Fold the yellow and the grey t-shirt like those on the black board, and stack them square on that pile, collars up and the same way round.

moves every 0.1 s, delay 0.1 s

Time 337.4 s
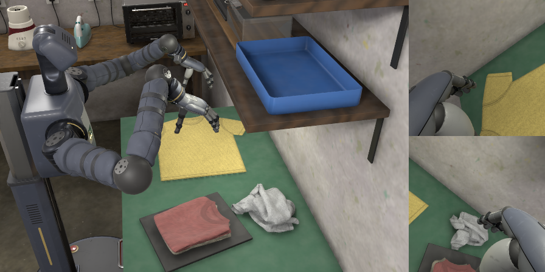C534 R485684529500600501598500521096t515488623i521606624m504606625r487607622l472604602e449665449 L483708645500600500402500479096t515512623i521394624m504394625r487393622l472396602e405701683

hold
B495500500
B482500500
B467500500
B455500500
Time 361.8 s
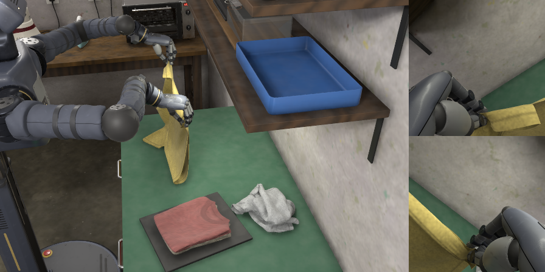C534 R475699564528596506594472520000t514539625i522552626m502552626r488547622l472549609e439645476 L458677640527596506406528480000t514461625i522450626m504450625r488453622l473451609e363660684

R519510503501500498500e501505503 L518510504501500498500
R518511504 L517511503
R517512504500500498500 L517512503500500499500e509505495
R517512503 L517512503500500498500
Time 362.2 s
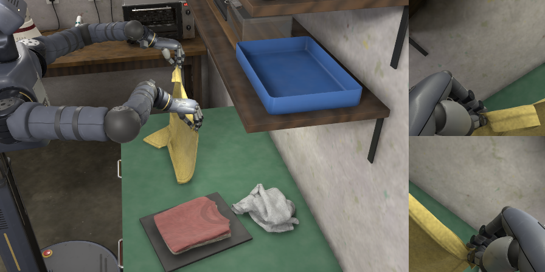C534 R483704566529595506593470520000t514539625i522552626m502552626r488547622l472549609e440647478 L466682642529595506407530480000t514461625i522450626m504450625r488453622l473451609e367663682

R515516503501500499500 L516515503
R515516503501500498500 L515516503501500498500
R516516503 L516516503
R516516503500500499500 L516516503
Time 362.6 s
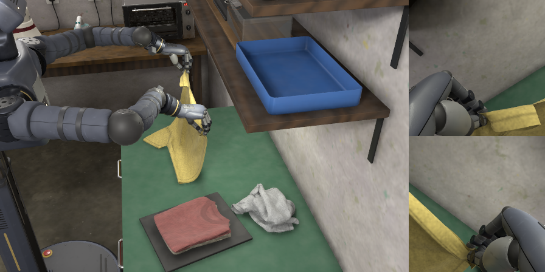C534 R490711568531595507593468520000t514539625i522552626m502552627r488547622l472549609e441651481 L474689643532595507407532480000t514461625i522450626m504450625r488453622l473451609e369666680

R515516503500500498500 L515516503500500498500
R515517503 L515516503
R515516502 L515516504
R515515503501500499500 L515516503500500499500
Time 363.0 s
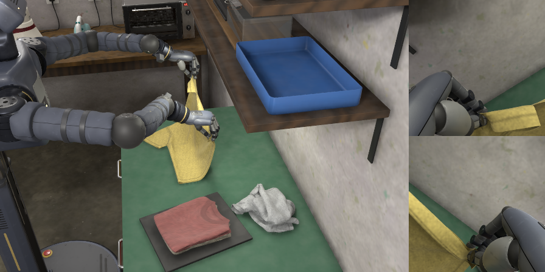C534 R497718569533594507592467520000t514539625i522552626m502552627r488547622l472549609e441657485 L481696645533594507408534480000t514461625i522450626m504450625r488453622l473451609e373669678

R516515503501500498500e500508508 L515516503500499498500i497520491
R516516503 L515515503
R515515503500500498500 L515515503501500499500
R515516503 L515516503
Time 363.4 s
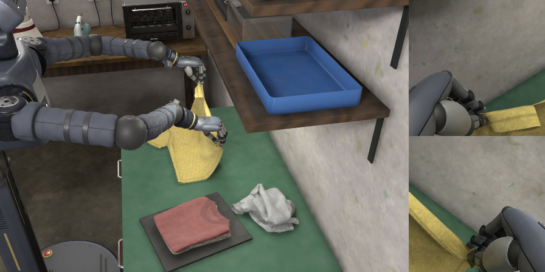C534 R505725571534594507592465520000t514539625i522552626m502552627r488547622l472549609e441661489 L488703646534594507409535480000t514461625i522450625m504450625r488453622l473451609e376673675

R515516503 L516516503500500498500
R515516503501500499500 L516515503500500498500
R515515503 L515515503
R515515502500500499500 L515515503500500499500e510504492
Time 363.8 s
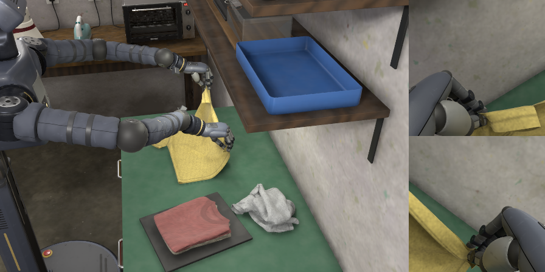C534 R511733572535593508591464520000t514539625i522552626m502552627r488547622l472549609e441666494 L495710648536593508409537480000t514461625i522450626m504450625r488453622l473451609e380676672

R515515503e499509515 L515516503e510504491
R515516503500500499500e498509517 L515515503e510505490
R515516503 L515516503e510505489
R515516503 L515516504
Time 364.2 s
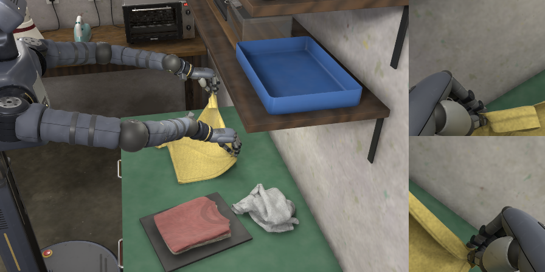C534 R518740573536593508591463520000t514539625i522552626m502552627r488547622l472549609e440671501 L502717649536593507409537480000t514461625i522450626m504450625r488453622l473451609e385678667

R515516503 L514516503
R514514503 L513514502
R511512502 L511512502
R508509501 L508509502
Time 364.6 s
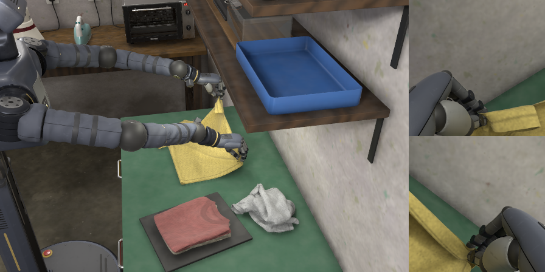C534 R525746575536593508591463520000t514539625i522552626m502552627r488547622l472549609e437677509 L508724651536593507409537480000t514461625i522450626m504450625r488453622l473451609e390680662

R505506501 L505506501
R503503500 L503503500
hold
hold
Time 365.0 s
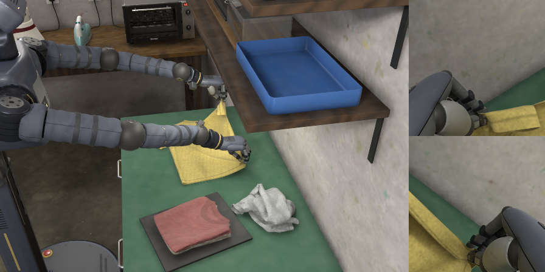C534 R527749575537593508591463520000t514539625i522552626m502552627r488547622l472549609e435680514 L510727651536593508409537480000t514461625i522450626m504450625r488453622l473451609e392681659

hold
R501502500500500499500 L501504501
R503505501500500498500 L503510501
R504509502501500497500 L504516501
R505511501501500497500 L504518501
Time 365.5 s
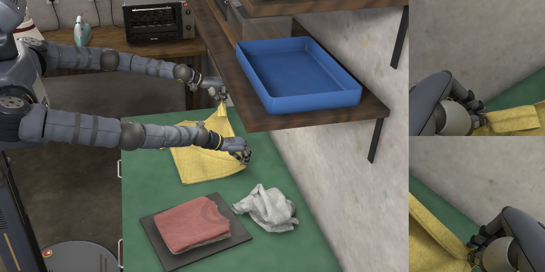C534 R527750575538592508590461520000t514539625i522552626m502552627r488547622l472549609e434681516 L511729651537593508409537480000t514461625i522450626m504450625r488453622l473451609e393682658

R503510501500500498500 L503516500
R502507500500500498500 L501513500
R500506500 L498509499
R499504500 L494505499
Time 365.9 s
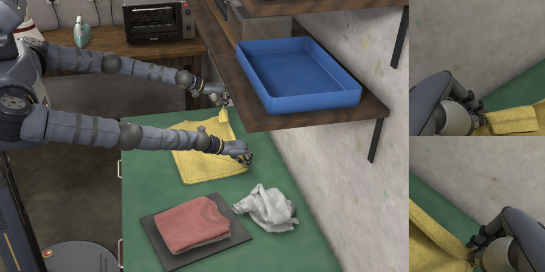C534 R529754576541591509589458519000t514539625i522552626m502552627r488547622l472549609e430686522 L512736651536593508409537480000t514461625i522450626m504450625r488453622l473451609e394685655

R499503499e498505498 L489502499500500502500
R498502499500500501500e500505494 L483502497499500504500
R497502499e501502493 L480502495499500504500e489497514
R497501499500500501500e501501494 L481503496500500504500
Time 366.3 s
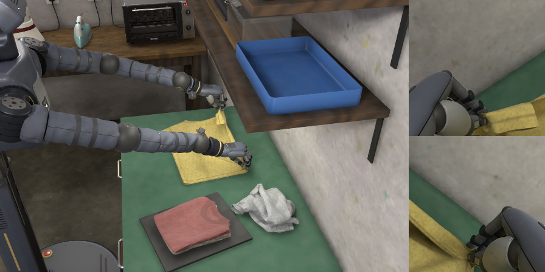C534 R529756576541591509589458520000t514539625i522552626m502552627r488547622l472549609e429688522 L507738651534594507408535480000t514461625i522450626m504450625r488453622l473451609e391686658

R497501499e501501494 L483504497500500504500
R497501499500500501500e501502495 L484506497499500504500
R498501499e501501496 L486508496499500503500
R498501499500500501500e501500496 L487510497499500503500
